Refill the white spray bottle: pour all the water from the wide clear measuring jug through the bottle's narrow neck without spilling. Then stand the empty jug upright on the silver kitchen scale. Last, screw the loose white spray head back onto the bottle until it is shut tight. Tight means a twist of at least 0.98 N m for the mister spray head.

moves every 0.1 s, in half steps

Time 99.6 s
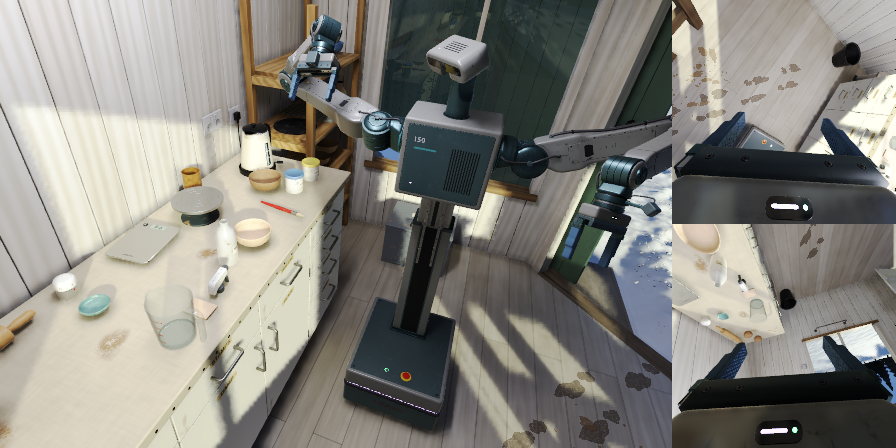C535 R483591532481573435589484456110e463603635 L654646429478590463406470483110e741585498

R501498503 L501498503
R501494503e500496500 L501494503
R501482503e500484500 L501482503e500484500
R501466503e500468500 L501466503e500468500
R501448503e508446506 L502448501e499448502
R501432503e522424519 L501432503e495430506
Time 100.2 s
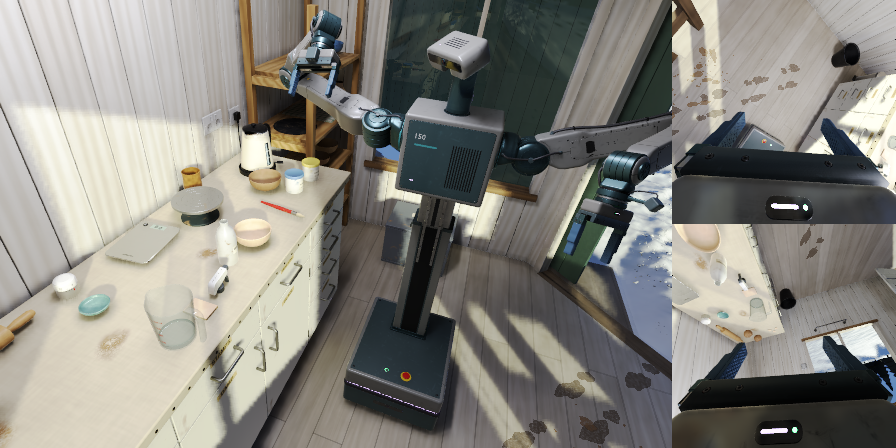C535 R483588532481573435589484456110e464599635 L654644430478590463406470483110e741581499

R501430503e525420518 L501428503e495428506
R503432504e516428512 L501432503e496432505
R503436504e508436506 L501436503e499438502
R502440501e500442500 L499442502e500442500
R500442500e498444499 L500442500e501444498
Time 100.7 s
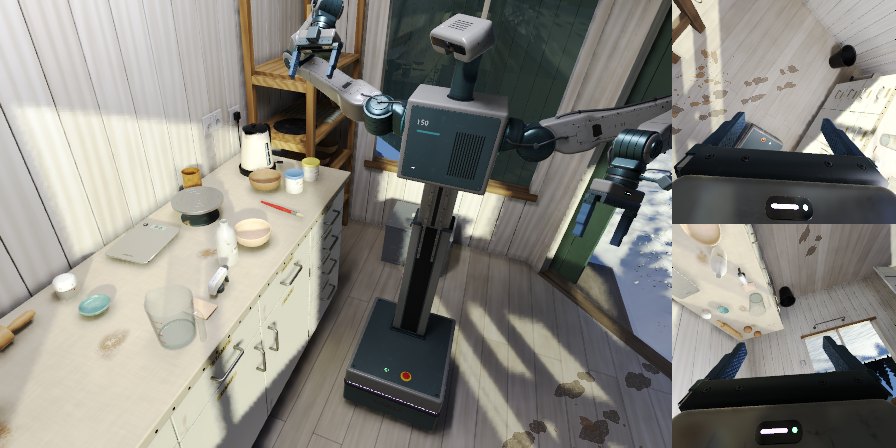C535 R484574532481573435589484456110e467585638 L654630430478590463406470483110e741567500

R500444500e494448495 L500444500e501446498
R499442502e496446498 L500442500e501444498
R501444503e490452493 L501446503e502448496
R501456503e473470478 L501456503e506462492
R503472504e473486478 L500472504
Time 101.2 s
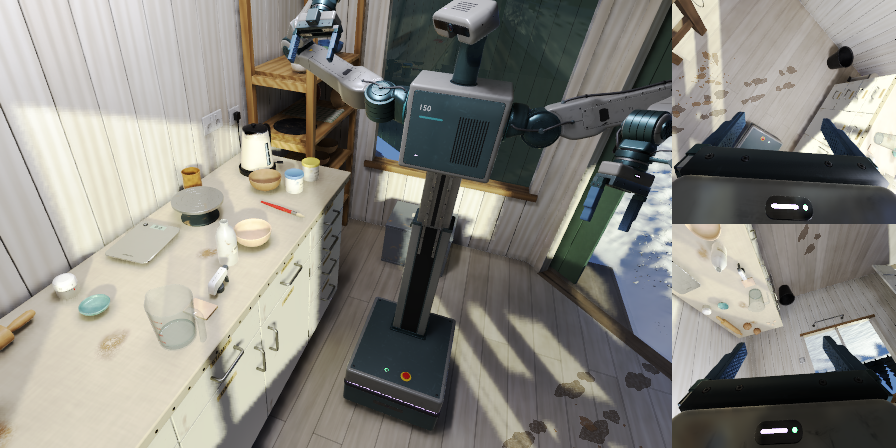C535 R483565532481573435589484456110e466575637 L654620429478590463406470483110e741557499

Re481498484
hold
hold
hold
hold
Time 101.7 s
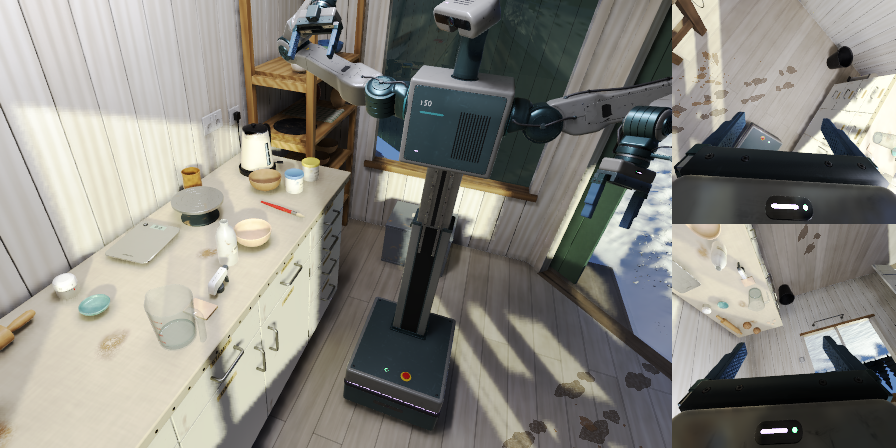C535 R483563532481573435589484456110e463575634 L653618429478590463406470483110e741556498

hold
R496496498
R484496486498502499500
R466494469497502496500
R445496448496504494500
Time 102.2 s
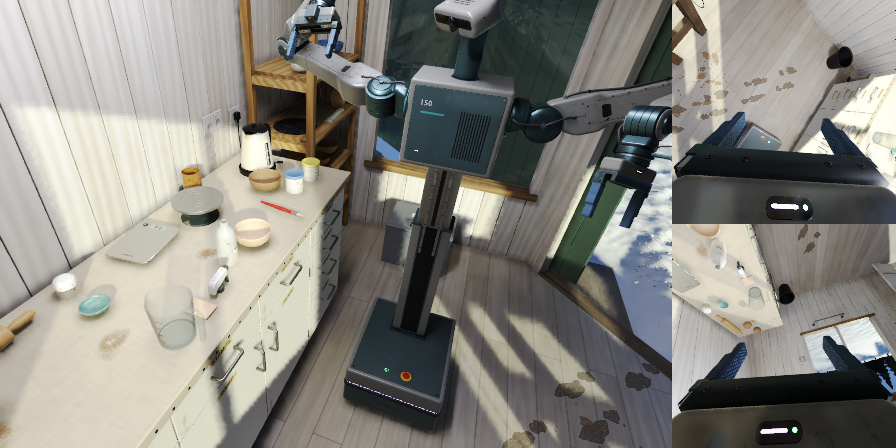C535 R482562530481573435588484456110e462575633 L654618430478590463406470483110e741556498

R421500428496508489500 L500498500
R398512408495512487500
R377528391495516482500
R358554378498522481500
R344586371499528478500e437576389
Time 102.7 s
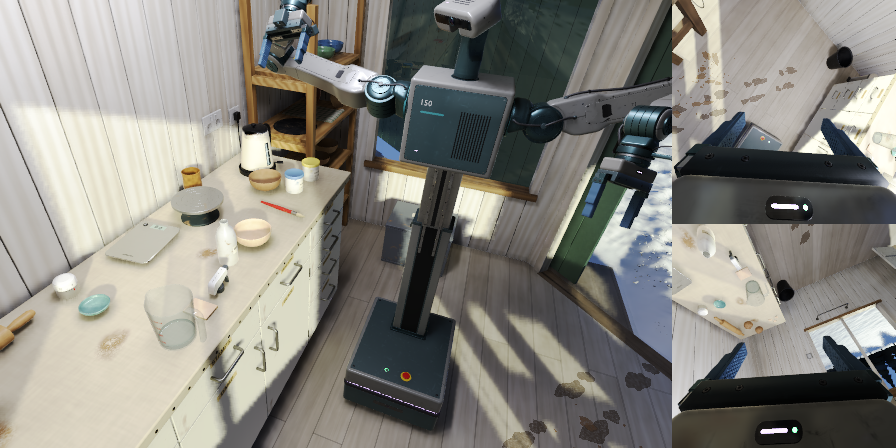C535 R462565513483573434583474450110e450581616 L654618429478590463406470483110e741556498

R336622370504532478500e446596389
R334660378509536476500e453622389
R336698392514540476500e466634398
R347730412519542478500
R363752438523542480500
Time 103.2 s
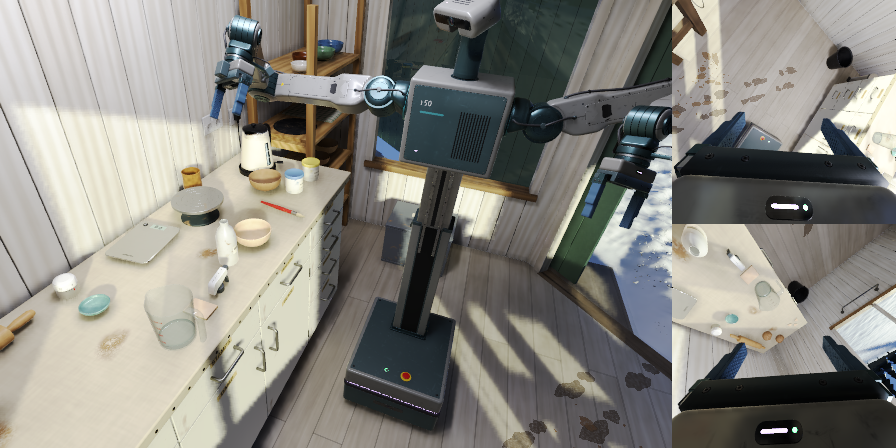C535 R430596489482580443564465431110e441603596 L653618429478590463406470483110e742556498

R386758464526540483500
R410752489527538484500
R435730507526534488500
R454698518524528491500
R472654522520520494500
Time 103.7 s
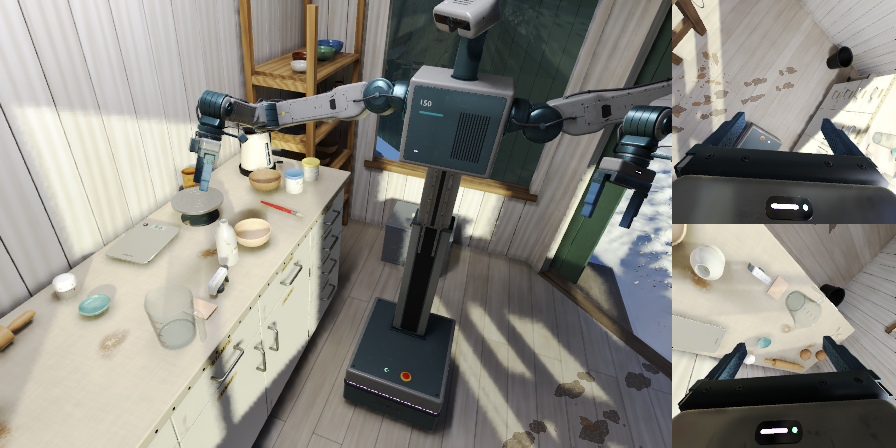C535 R411643485480590462541473413110e443627588 L653618429478590463406470483110e742556498

R484602519513514495500
R494556513508508497500
hold
hold
R501498503
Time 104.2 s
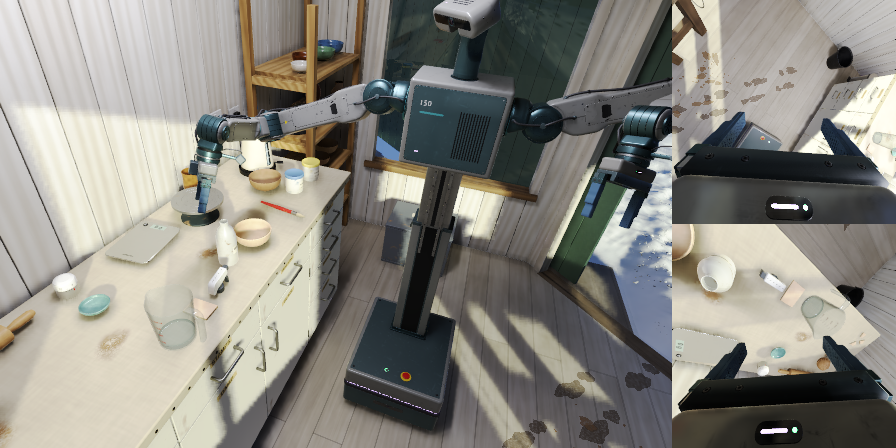C535 R409657488480593469535477409110e446634587 L653618429478590463406470483110e742556498

hold
hold
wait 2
R503494504
hold
hold
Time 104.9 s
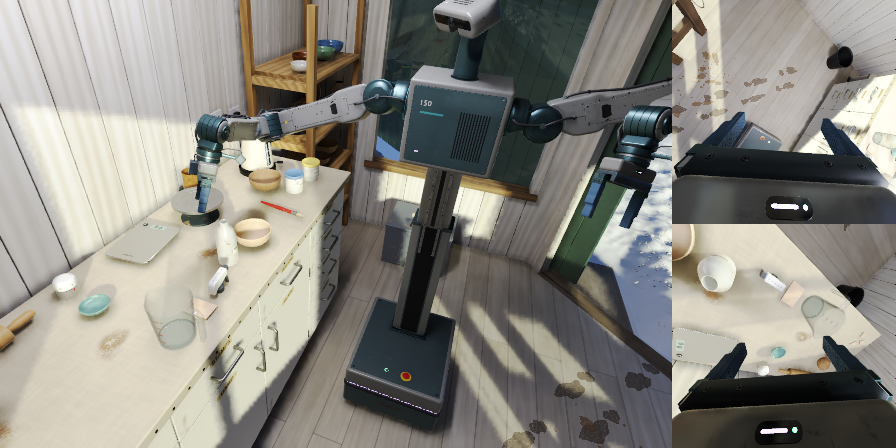C535 R409657488480593469535477409110e446634587 L653618429478590463406470483110e742556498

R503496504
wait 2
R467524480497514507490
R438550458496530514479
R424580431496542518500
R432592415500546518468
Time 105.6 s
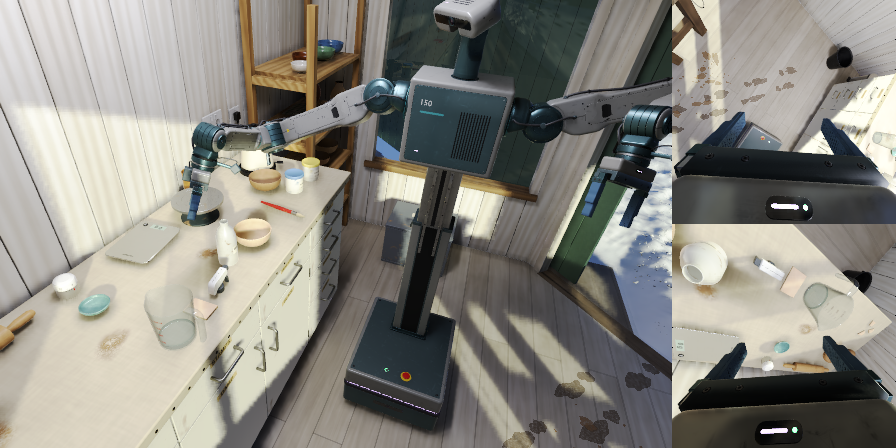C535 R402663483472591470526477406110e449644578 L654618430478590463406470483110e742556498

R457596403505542518500
R485590396508540515477
R517580389513534515500
R541566385516530517492
R563550380519522516500
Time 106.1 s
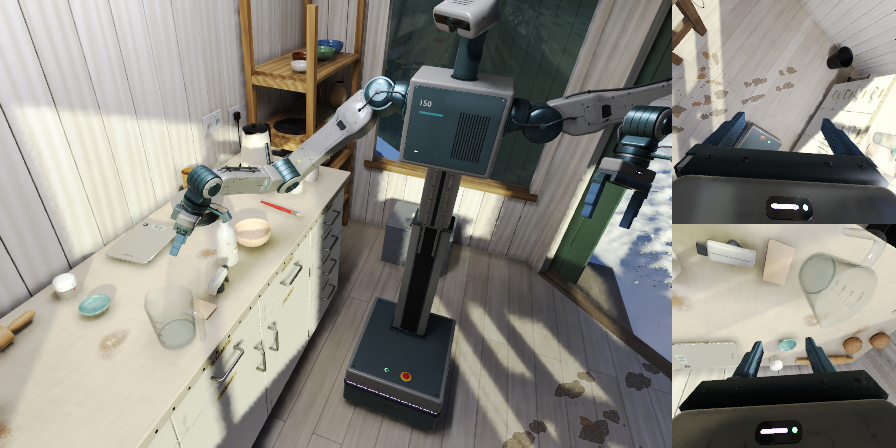C535 R397681463457589485502484401060e465662545 L653618429478590463406470483110e742556498

R575534383519518516500
R561518414515510511500
R539508450509506509500
R515500483
hold
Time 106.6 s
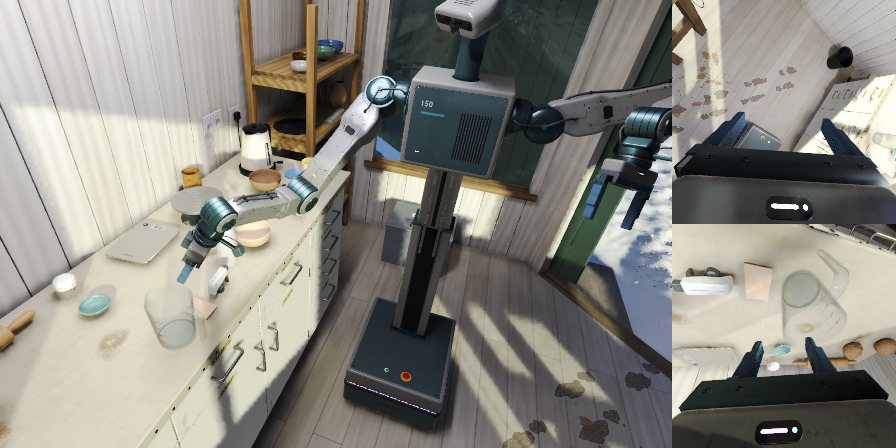C535 R407685447450587497496494400060e478665524 L654618429478590463406470483110e742557498

hold
hold
hold
hold
R500498500
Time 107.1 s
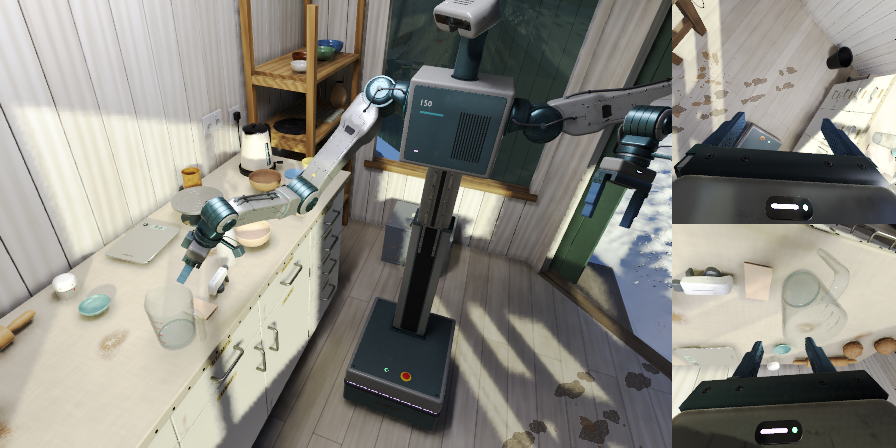C535 R407685447450586497495494400060e479665523 L654618429478590463406470483110e742557499

R499498502
R498498504
hold
hold
hold
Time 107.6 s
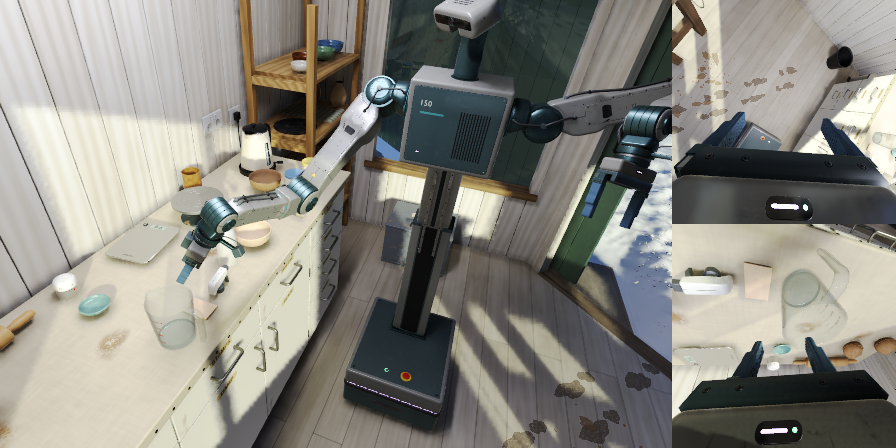C535 R407686447450586497495494400060e478665523 L653618429478590463406470483110e742557498

hold
R482530500500500500485
R467560500498500499475
R453584500
R453586500498500499474
R458576500
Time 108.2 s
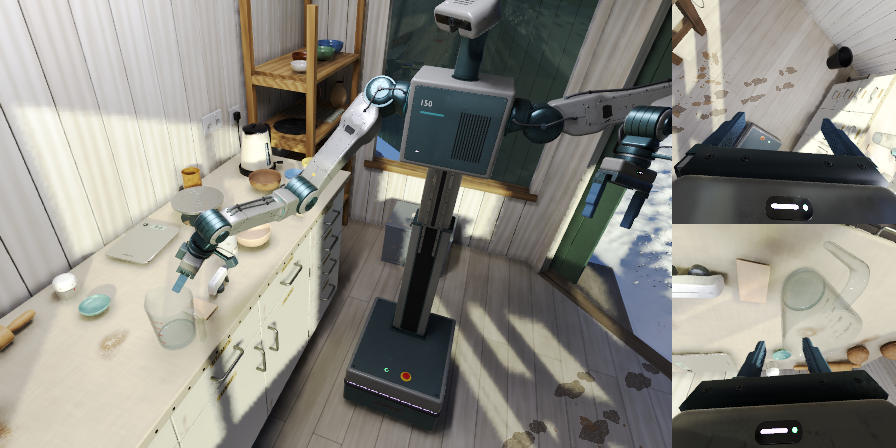C535 R401696447450587497495493400041e478664523 L654618429478590463406470483110e742557498

R466560502
R479538501
hold
hold
R501498503500500500466
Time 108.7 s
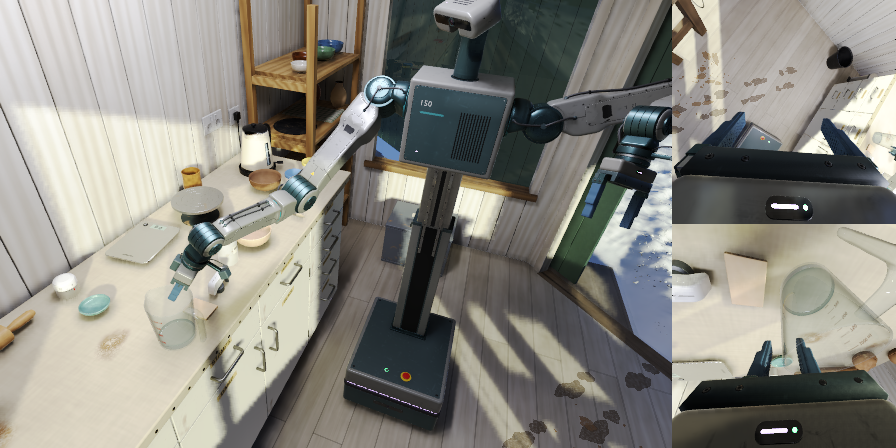C535 R397704446450587496495493400034e477663522 L653618429478590463406470483110e742557498

hold
hold
hold
hold
hold
hold
